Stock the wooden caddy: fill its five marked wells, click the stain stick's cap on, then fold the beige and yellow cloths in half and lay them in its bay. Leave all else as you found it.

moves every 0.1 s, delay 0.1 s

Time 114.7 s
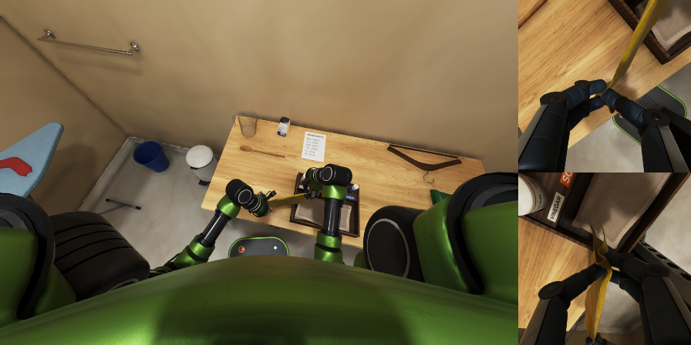C563 R560690317495597476537480409000t500494643i512506644m488506644e550651232 L511690307525589538553520418000t500506643i512493645m488494645e436653235

R544499469491517503500 L540499488499512499500
R542499469493517504500 L539499488500512500500
R541500470494518503500 L539499488500511500500
R541500469496518502500 L540499489500511500500
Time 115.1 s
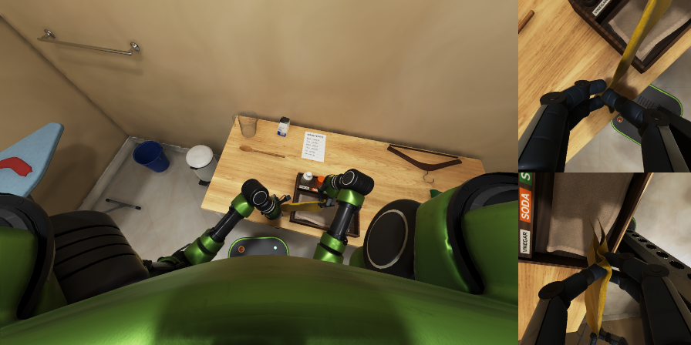C563 R574690307486594469520472406000t500494643i512506644m488506644e544651234 L524690304530589534542519411000t500506643i512493645m488494645e441654242

R541500469499518500500 L541500488500511500500
R540500468501517499500 L541500487499511501500
R539500468503516497500 L540501486499510502500
R537501467505514495500 L538502484499509503500
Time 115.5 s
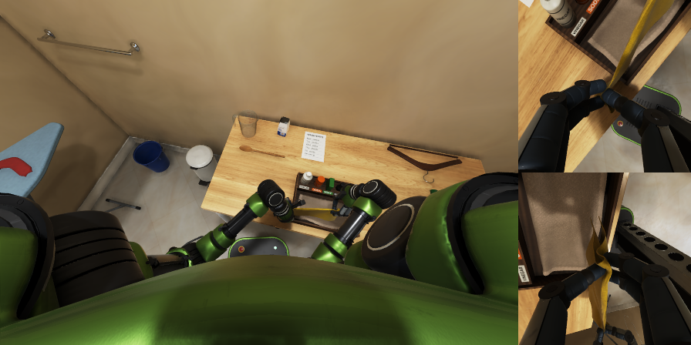C563 R587690297479594472501471404000t500494643i512506644m488506644e539651237 L537690300533590530531519407000t500506643i512493645m488494645e449654249

R534503468507512494500 L536503483499508504500
R531505469508510493500 L534504483499508504500
R529507472509508492500 L531506485499508504500
R526511476508507492500 L529510487499508504500
